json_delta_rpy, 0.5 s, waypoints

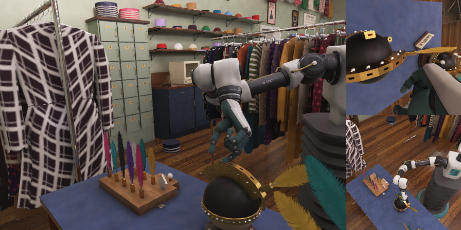R 467 -485 271, 42 -53 -74, 19 85 -50, 13, tips 14 27 124, 15 67 125, 7 43 74, -10 40 66, -22 39 59. Base. Camera 1058 -432 506, -94 -28 -21, -27 96 -5

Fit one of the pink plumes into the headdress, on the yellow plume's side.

{"arm": {"position": {"x": 0.1, "y": 0.5, "z": 0.2}, "rotation": {"roll": 0.0, "pitch": -0.1, "yaw": 0.0}, "thumb": {"thumb_x": -0.1, "thumb_y": -0.8, "thumb_z": 0.1}, "index": {"index_x": -0.1, "index_y": -0.5, "index_z": -0.1}, "middle": {"middle_x": -0.9, "middle_y": 0.3, "middle_z": -0.6}, "ring": {"ring_x": 0.0, "ring_y": -0.1, "ring_z": 0.0}, "little": {"little_x": 0.3, "little_y": 0.0, "little_z": -0.6}}, "base": {"forward": -8.1, "left": -87.3, "turn_left": -5.9}}
